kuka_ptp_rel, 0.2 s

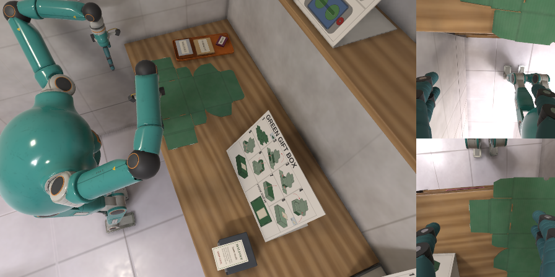R joints 148 50 -81 93 123 -98 -13, 440 -23 1076, 0 0 -100, 0 100 0, 126, tips 0 -75 146, 12 74 147, -12 74 147. L joints 77 136 -34 124 -50 89 -66, 317 397 1019, 0 0 -100, 0 -100 0, 126, tips 0 75 145, 12 -74 147, -12 -74 147. Torso joints 365. Base. Camera 399 -647 1979, 19 44 -88, 94 -35 3

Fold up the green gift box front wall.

R: PTP_REL {A1 0.16, A2 0.06, A3 -0.54, A4 0.97, A5 -0.06, A6 1.30, A7 4.50}
R: SET_thumb({thumb_x 0.0, thumb_y 1.0, thumb_z 0.0})
R: SET_index({index_x 0.0, index_y -1.0, index_z 0.0})
R: SET_middle({middle_x 0.0, middle_y -1.0, middle_z 0.0})
L: PTP_REL {A1 -1.48, A2 -1.95, A3 0.88, A4 -1.53, A5 -0.96, A6 0.17, A7 0.30}
L: SET_thumb({thumb_x 0.0, thumb_y -1.5, thumb_z 0.0})
L: SET_index({index_x 0.0, index_y 1.5, index_z 0.0})
L: SET_middle({middle_x 0.0, middle_y 1.5, middle_z 0.0})
SET_base({forward 0.3, left 0.3, turn_left 0.01})
